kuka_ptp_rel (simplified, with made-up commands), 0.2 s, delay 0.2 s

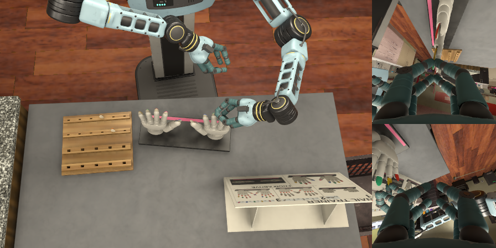R joints 135 20 -117 125 -94 22 154, 369 114 278, 26 66 -70, -82 54 20, 10, tips 19 -13 131, 19 13 131, -19 12 131, -19 -13 131. L joints 69 32 -57 67 -64 95 23, 515 91 220, -32 -71 -63, 94 -28 -17, 0, tips 19 5 130, 19 -6 130, -19 -5 130, -19 4 130. Torso joints 718. Base. Camera 994 -103 1445, -35 6 -93, 16 99 0

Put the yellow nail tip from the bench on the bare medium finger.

R: PTP_REL {A1 -0.04, A2 0.00, A3 -0.02, A4 -0.07, A5 0.10, A6 -0.01, A7 -0.14}
R: GRIP(9.5)
L: PTP_REL {A1 -0.51, A2 -0.36, A3 -0.26, A4 -0.31, A5 -0.33, A6 -0.52, A7 -0.52}
